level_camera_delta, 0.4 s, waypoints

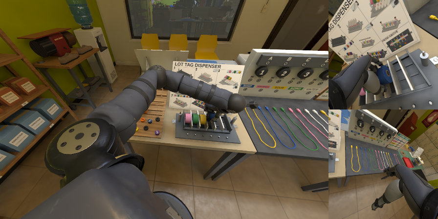R 524 176 70, 0 100 0, 72 0 69, 96, tips 15 -12 123, 21 106 124, 4 106 125, -13 107 122, -28 104 102. L 266 467 403, -2 100 0, 3 0 -100, 32, tips 4 -17 123, 18 -83 126, 6 -45 63, -10 -43 56, -22 -42 51. Base. Head 46 45. Camera 540, 0 71 70, 100 0 0

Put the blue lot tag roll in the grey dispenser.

R499500500 L499523500500500500485t505482497i500519498m500500500r500501500l501500500 B500500500 E499500
